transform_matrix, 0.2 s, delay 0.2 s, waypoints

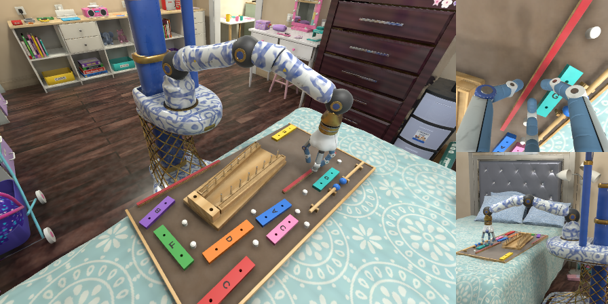R 662 195 53, -1 0 -100, 100 -2 -1, 34, tips 0 -25 146, 22 13 147, -22 13 147. Base. Camera 900 -440 597, -58 51 -64, 65 76 1
matrix: 0.024 1.000 -0.014 0.662 1.000 -0.024 0.005 0.195 0.004 -0.015 -1.000 0.053; gripper: 0.034; thumb: 0.000 -0.025 0.146; index: 0.022 0.013 0.147; middle: -0.022 0.013 0.147
base: 0.000 0.000 0.000

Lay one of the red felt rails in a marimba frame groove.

matrix: 0.015 1.000 -0.005 0.666 1.000 -0.015 0.001 0.190 0.001 -0.005 -1.000 0.034; gripper: 0.035
